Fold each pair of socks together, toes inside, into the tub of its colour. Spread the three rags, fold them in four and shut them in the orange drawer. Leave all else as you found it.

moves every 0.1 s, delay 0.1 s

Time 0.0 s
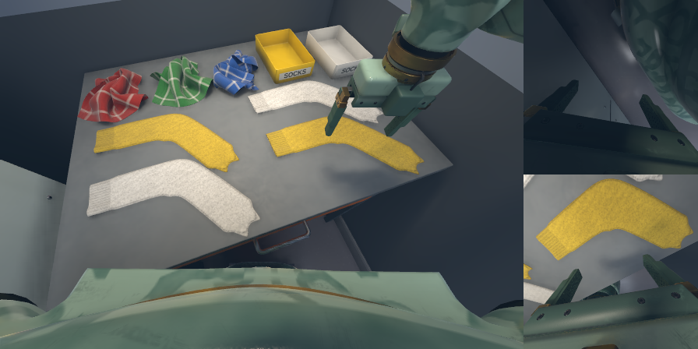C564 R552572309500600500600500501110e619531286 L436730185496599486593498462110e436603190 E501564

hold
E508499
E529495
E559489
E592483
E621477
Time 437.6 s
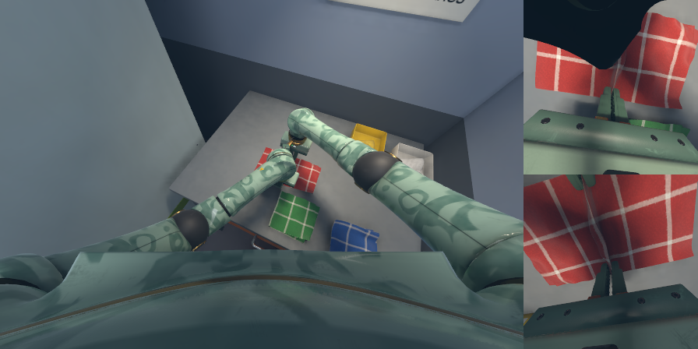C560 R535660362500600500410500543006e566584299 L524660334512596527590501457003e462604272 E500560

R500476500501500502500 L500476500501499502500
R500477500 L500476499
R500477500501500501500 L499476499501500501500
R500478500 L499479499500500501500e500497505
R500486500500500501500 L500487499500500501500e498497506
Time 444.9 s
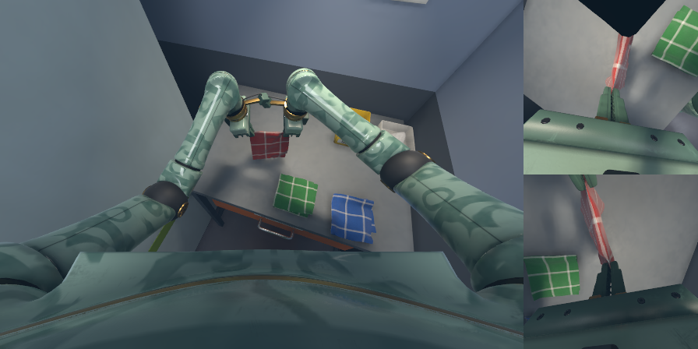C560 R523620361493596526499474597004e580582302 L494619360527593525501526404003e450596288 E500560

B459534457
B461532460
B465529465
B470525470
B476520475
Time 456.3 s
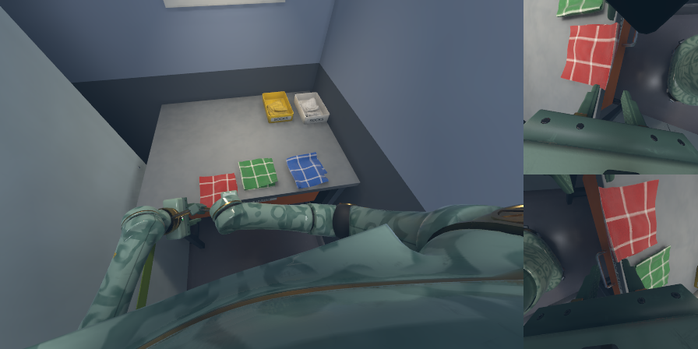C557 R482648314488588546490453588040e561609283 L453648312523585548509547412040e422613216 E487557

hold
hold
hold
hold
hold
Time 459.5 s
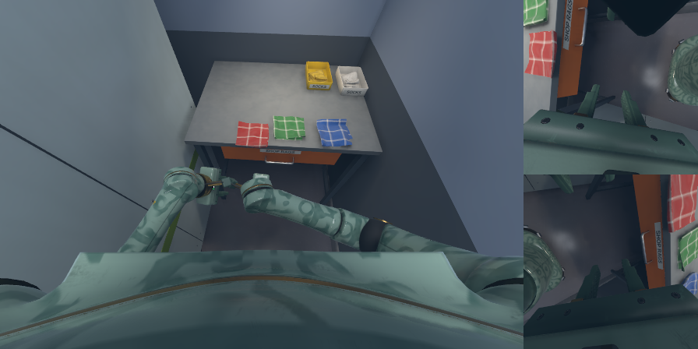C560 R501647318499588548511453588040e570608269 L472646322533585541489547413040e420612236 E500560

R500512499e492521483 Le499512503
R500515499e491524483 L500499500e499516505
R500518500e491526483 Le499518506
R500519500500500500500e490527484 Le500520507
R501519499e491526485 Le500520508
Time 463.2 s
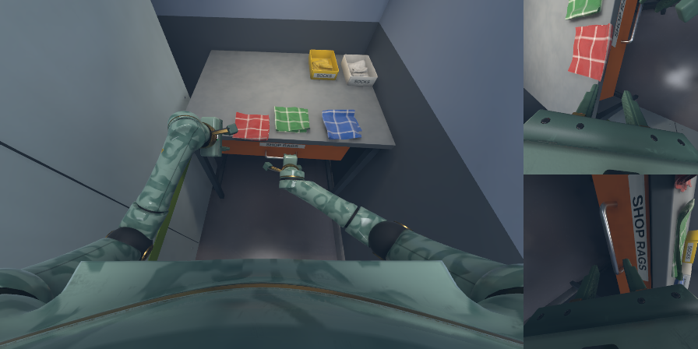C560 R529660359505564576504423564043e578607267 L473622355524579556495559419043e429608264 E500560

hold
R500501503500500500494
R501502507500500500487
R501504510
R501506511
R501509514
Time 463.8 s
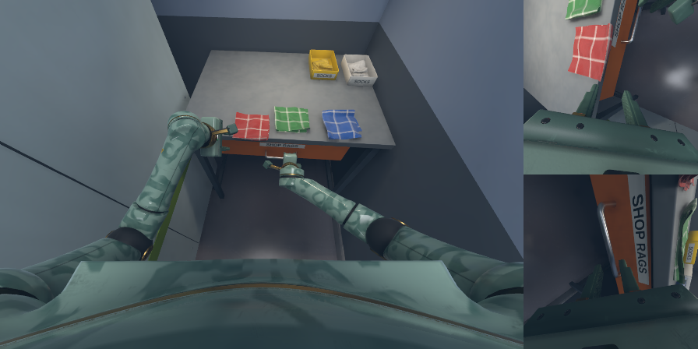C560 R530662362505564576504423564030e577607269 L473622355524579556495559419043e429608264 E500560

R501512516
R501512515
R502510512
R501506506
hold
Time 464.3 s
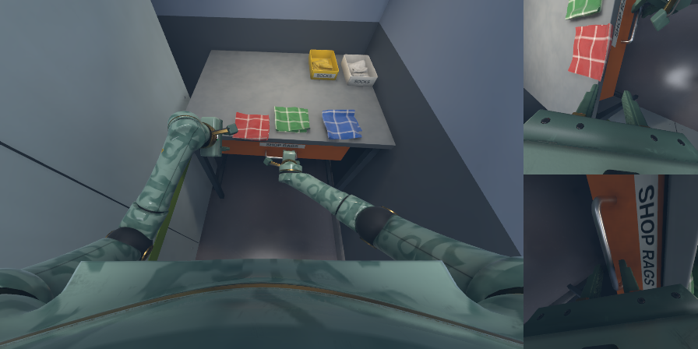C560 R530668369505564576504423564030e571604275 L473622355524579556495559419043e429608264 E500560

hold
R500500499500500500470
hold
hold
hold
hold
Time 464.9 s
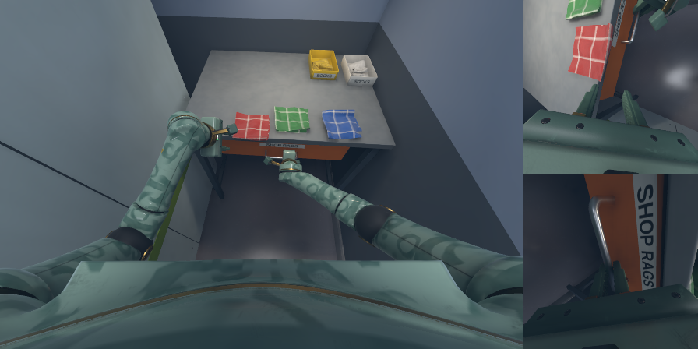C560 R530667370505564577504423564012e570604276 L473623355524579556495559419043e429608264 E500560

hold
R499501494
R499501491
R499501488
R499501487
hold
R499501494
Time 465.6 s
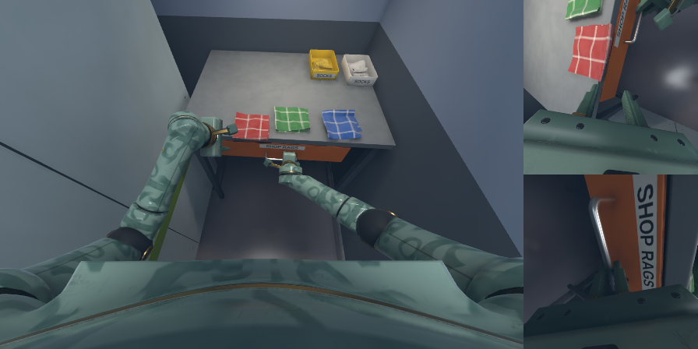C560 R530667367505564577504423564012e572605273 L473623354524579556495559419043e429608264 E500560

hold
hold
R499501485
R498501474
R497501469e512508481
R497501471
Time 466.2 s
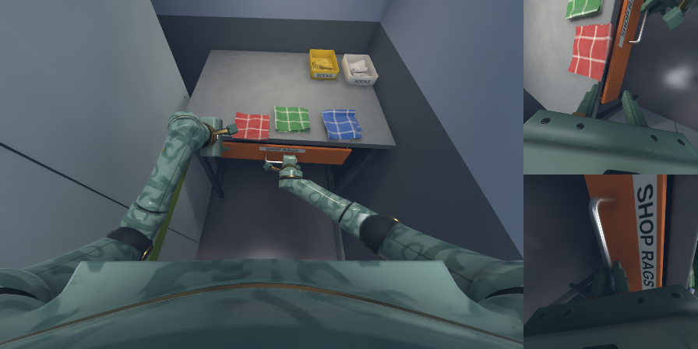C560 R530667362505564577504423564012e574607269 L473623354524579556495559419043e429608264 E500560

R497500471
R497500470
R497500469
R497500470
R497500471
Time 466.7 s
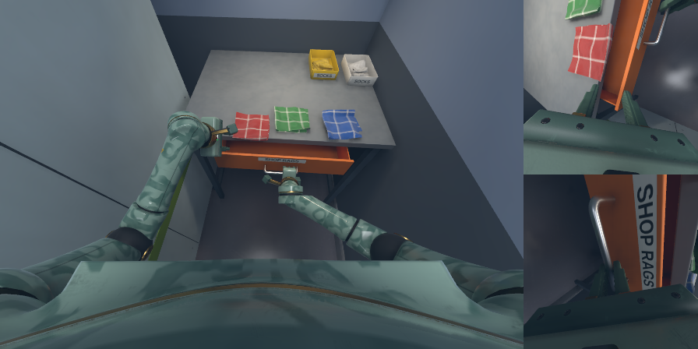C560 R529668348505564577504423564012e579610260 L473623354524579556495559419043e429608264 E500560

R497500471
R497499469
R497499469
R497499470e506502483
R497499472
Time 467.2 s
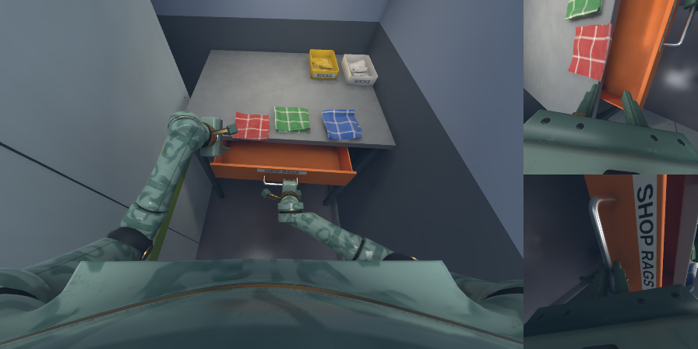C560 R528668334505564577504423564012e582613250 L473623354524579556495559419043e429608264 E500560

R497499480
R498499490
hold
hold
R498499485498500500500
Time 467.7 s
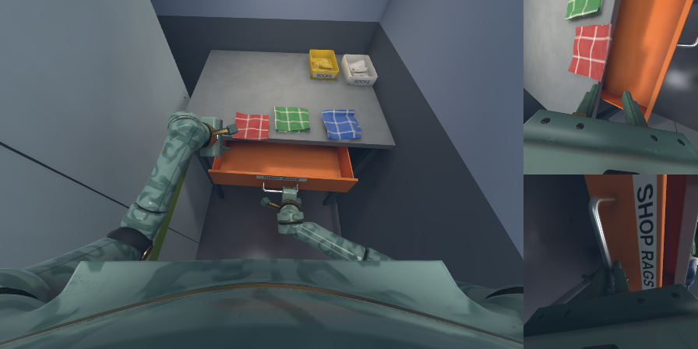C560 R528668328505564577504423564012e583613246 L473623354524579556495559419043e429608264 E500560

R497499474496500500500
R496500467495500500500
R497500470495500500500
R497500480
R498499490
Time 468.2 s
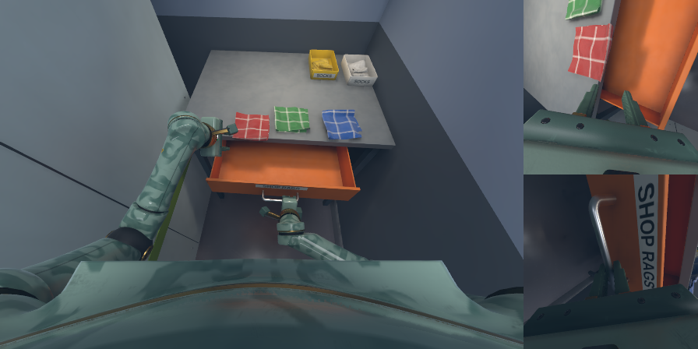C560 R527668317505568573504427568012e584614239 L473623355524579556495559419043e429608264 E500560

hold
hold
R498500488498500500500
R497500483497500501500
R497500484
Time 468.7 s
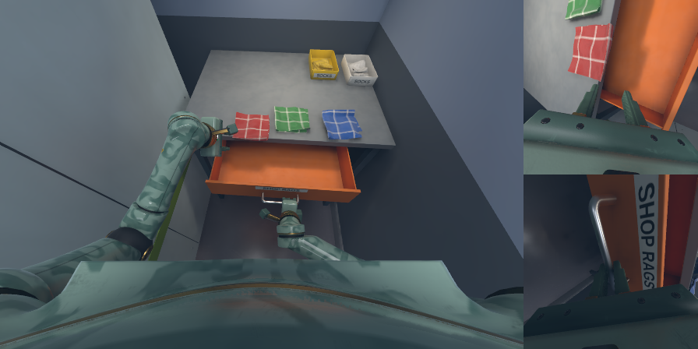C560 R527668315505569572504428569012e584614237 L473623354524579556495559419043e429608264 E500560

hold
hold
hold
R498500489498499500500
R497500483497499500500
R497500484
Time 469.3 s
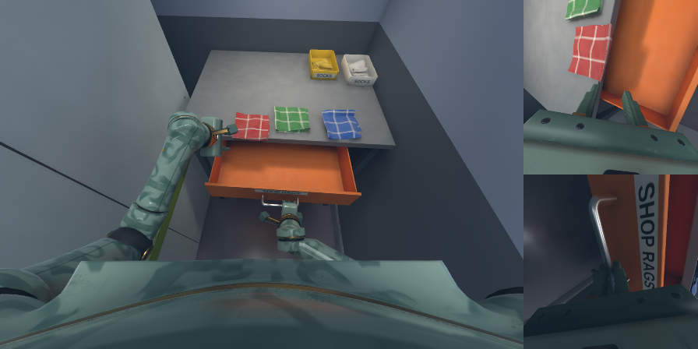C560 R527668312505570571504429570012e585614235 L473623354524579556495559419043e429608264 E500560

hold
hold
hold
R498500489497500501500e503499498
R497500483496500501500
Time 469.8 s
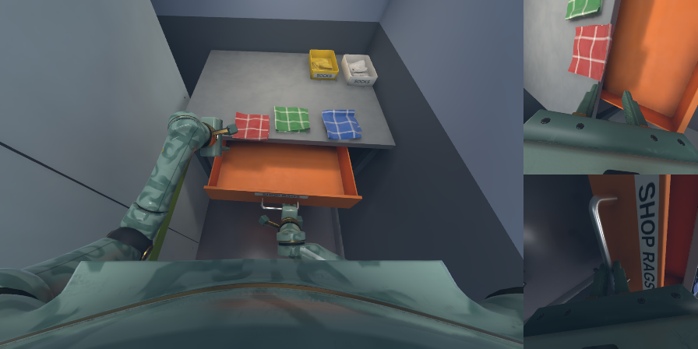C560 R527668309505571570504430571012e585614233 L473623354524579556495559419043e429608264 E500560

R497500485
R498500491
hold
hold
R498500489498499501500
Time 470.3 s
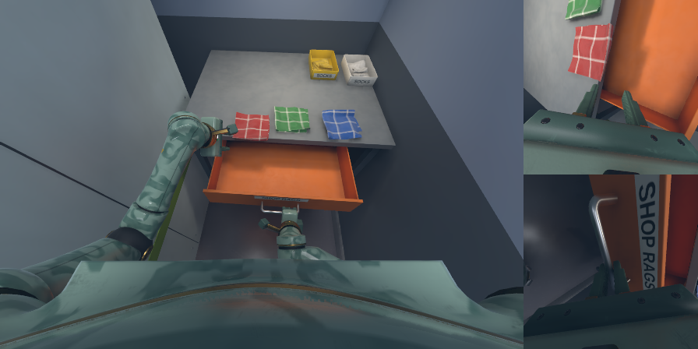C560 R527668306505573568504431573012e586613232 L473623354524579556495559419043e429608264 E500560

R497500483497499501500
R497500484
R498500491498500500500
hold
hold
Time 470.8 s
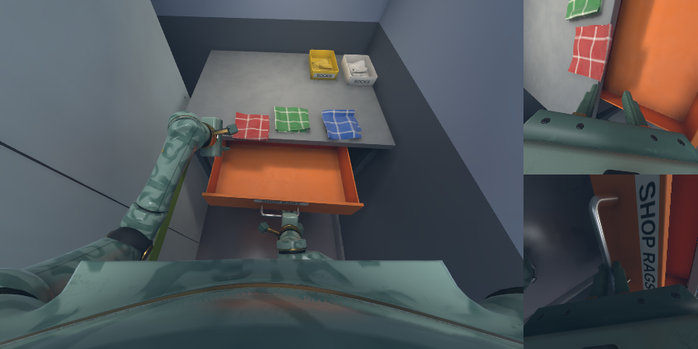C560 R526668302505574567504433574012e586613230 L473623355524579556495559419043e429608264 E500560

R498500489498500500500
R497500483497500501500
R497500484
hold
hold
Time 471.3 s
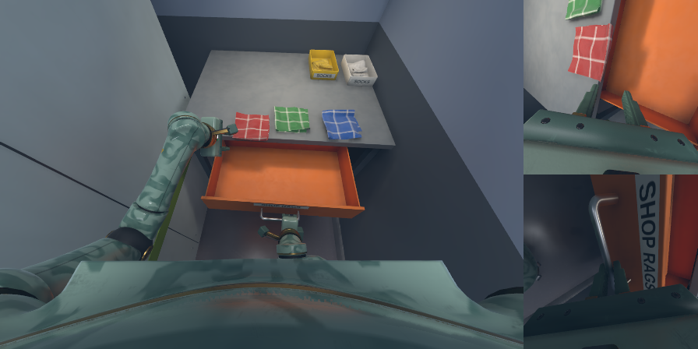C560 R526668299505575566505434575012e586613228 L473623355524579556495559419043e429608264 E500560

hold
R498500489498500500500
R497500483497500501500
R497500484
hold
hold
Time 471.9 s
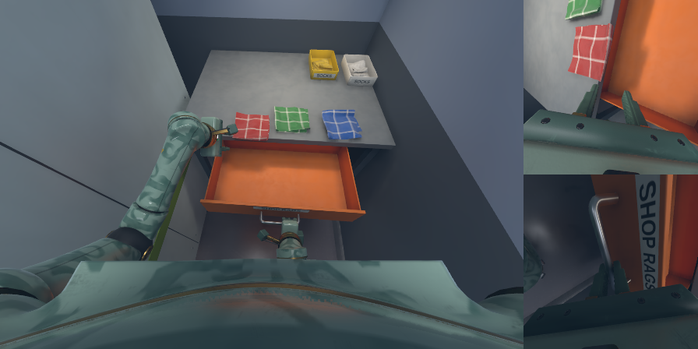C560 R526668295505576564505435576012e586613225 L473623355524579556495559419043e429608264 E500560

hold
R498500489497499501500
R497500483496499501500
R497500485
R498500491
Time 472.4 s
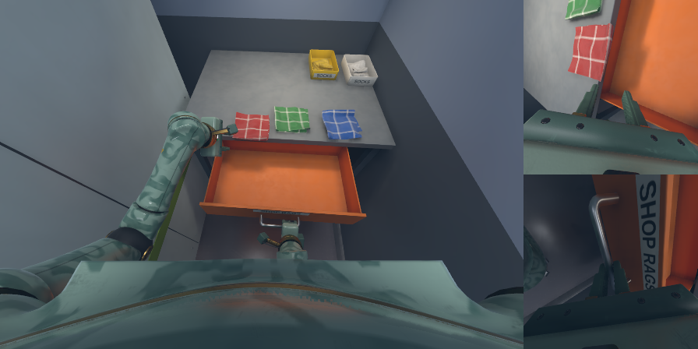C560 R526668292505578562505437578012e586612224 L473623354524579556495559419043e429608264 E500560

hold
hold
R498500495499500500510
hold
R499499498500500500506
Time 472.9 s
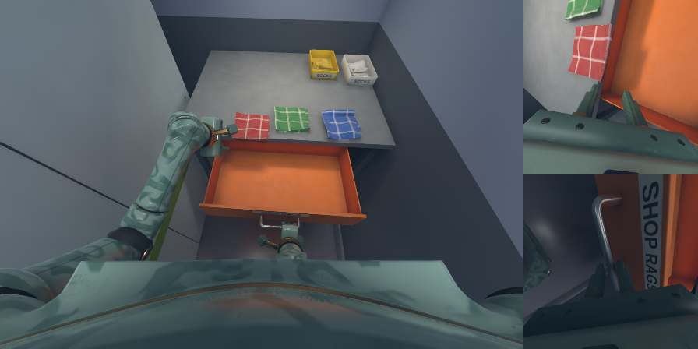C560 R525669291505578562505438578022e586612223 L473623355524579556495559419043e429608264 E500560

R500500500
hold
hold
R500498498497500500500
R500494493491500501500
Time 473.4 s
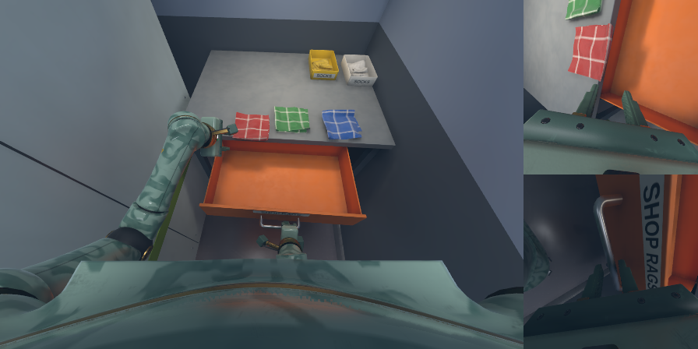C560 R525669290504579562505438579028e586612223 L473623355524579556495559419043e429608264 E500560

R499489490487500502503e498501497
R499484489486500502500e495501496
R501476492485501501500e489502493
R505467495484501501500
R509461498483500501503
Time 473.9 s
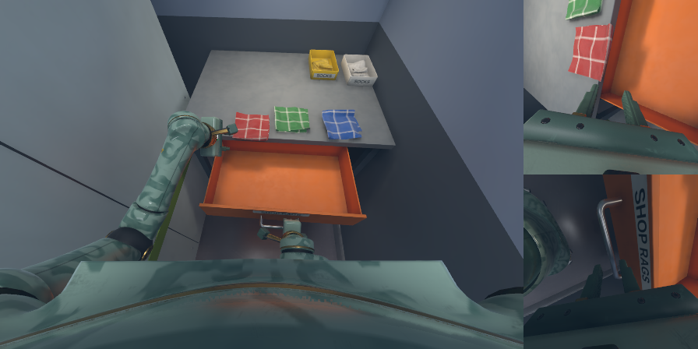C560 R525659286502591541506459591031e584613221 L473622355524579556495559419043e429608264 E500560

R512459502482500501500
R511463511486500500503
R509471525495500499500
R508478539502501499503
R507484549505501499500e488504539
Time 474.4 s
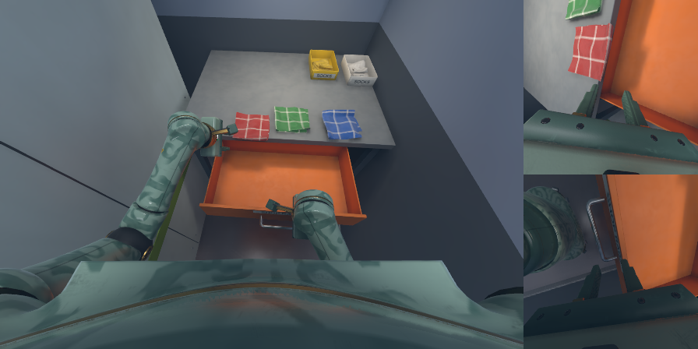C560 R531641293501598522505478597040e564615220 L473622355524579556495559419043e429608264 E500560

R505487552506500500500e498503544
R501489548508499501500
R497491544509499502500
R493491543509499502500
R490492542509499502500
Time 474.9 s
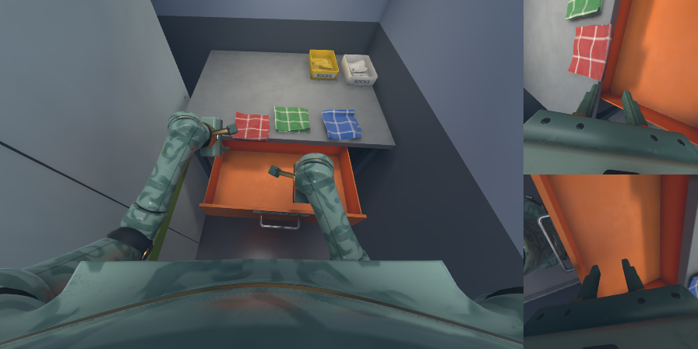C560 R531635318499594533505467594040e562616240 L473622355524579556495559419043e429608264 E500560

R488493542510499502500
R486495539509499502503
R485496538509499503500
R485498537509499503500 L500501501501500500500
R484499536509499502500 L500502504502499501500
